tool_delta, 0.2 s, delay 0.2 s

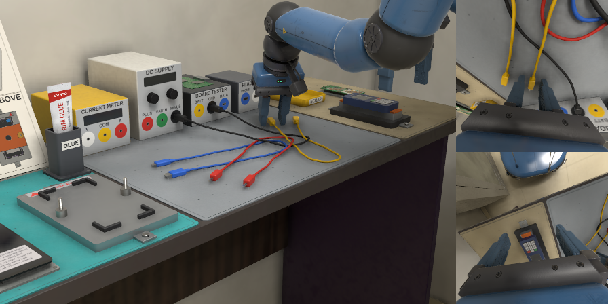R 351 298 1270, 0 100 0, -83 0 -56, 94. L 92 382 1299, -7 93 35, -98 0 -19, 31. Base. Camera 400, 0 33 94, 100 0 0

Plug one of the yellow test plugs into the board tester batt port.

R500500500 L500500500500500500469
